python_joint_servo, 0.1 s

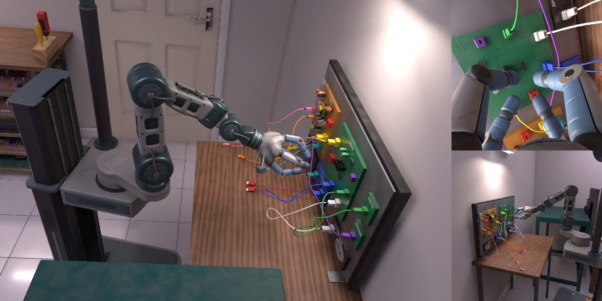R joints 24 -53 -9 138 22 -13 -104, 667 47 302, 91 9 -40, -28 85 -44, 33, tips 0 -26 158, 26 0 158, 0 26 157, -27 0 157. Torso joints 580. Base. Camera 528 -918 1068, -9 78 -62, 98 18 9
arm.servo_j([0.414, -0.923, -0.162, 2.415, 0.380, -0.221, -1.811])
arm.gripper.move(0.033)
arm.move_thumb(0.000, -0.026, 0.158)
arm.move_index(0.026, 0.000, 0.158)
arm.move_middle(0.000, 0.026, 0.157)
arm.move_ring(-0.027, 0.000, 0.157)
torso.move(0.580)
base.move(0.000, 0.000, 0.000)

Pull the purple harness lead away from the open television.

arm.servo_j([0.474, -0.926, -0.096, 2.368, 0.180, -0.226, -1.857])
arm.move_ring(-0.026, 0.000, 0.157)
